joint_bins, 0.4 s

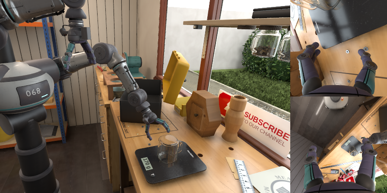R joints 143 -12 56 41 155 106 135, 324 23 357, 0 0 -100, 0 100 0, 83, tips 0 -50 96, 8 49 97, -8 49 97. L joints 117 13 4 80 -11 0 11, 502 228 59, 62 -3 -79, -77 -22 -60, 74, tips 0 44 95, 8 -42 97, -8 -41 96. Torso joints 390. Camera 722 -346 462, -42 83 -37, 89 46 3

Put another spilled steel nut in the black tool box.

128 128 128 128 128 128 128 255 128 128 128 128 128 128 128 128 128 135 109 110 128 161 98 164 129 128 118 120 128 140 120 128 139 121 128
